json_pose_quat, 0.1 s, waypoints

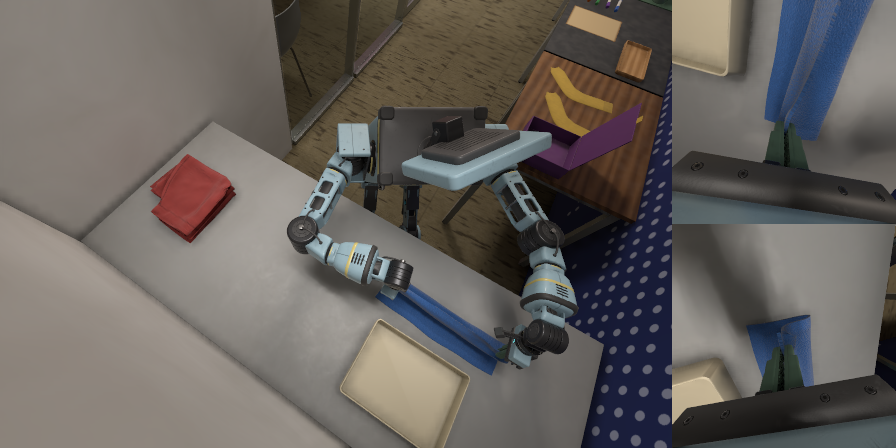R 498 -112 875, -12 15 -98, -82 54 18, 4. L 729 208 878, 16 -10 -98, -81 56 -19, 3. Base. Camera 749 -358 1907, -42 5 -90, 3 100 4
{"right": {"position": [0.498, -0.112, 0.875], "rotation": [0.019, 0.468, -0.878, -0.093], "gripper": 0.004}, "left": {"position": [0.729, 0.208, 0.878], "rotation": [0.046, -0.463, 0.882, -0.082], "gripper": 0.003}, "base": [0.000, 0.000, 0.000]}

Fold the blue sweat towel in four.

{"right": {"position": [0.469, -0.101, 0.905], "rotation": [0.015, 0.469, -0.880, -0.080]}, "left": {"position": [0.709, 0.219, 0.908], "rotation": [0.041, -0.463, 0.882, -0.074], "gripper": 0.004}, "base": [0.000, 0.000, 0.001]}
